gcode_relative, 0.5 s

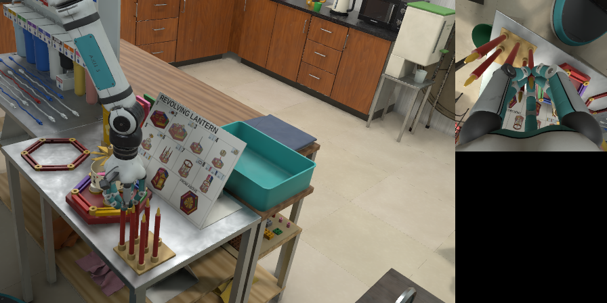R 346 -406 970, 0 1 -100, 50 87 1, 14, tips 0 -14 147, 14 -4 147, 9 12 147, -9 12 147, -14 -4 147. Base. Camera -258 -1159 1715, 70 51 -50, 65 -75 14

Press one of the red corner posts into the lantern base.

G91 G1 X0.0 Y0.0 Z0.0 A0.0 B0.0 C0.0 S0.0
M100 (thumb) 0.0 15.7 -10.0
M100 (index) -22.6 6.6 -16.4
M100 (middle) -13.6 -18.6 -14.8
M100 (ring) 13.1 -19.0 -16.5
M100 (little) 22.0 6.6 -15.6
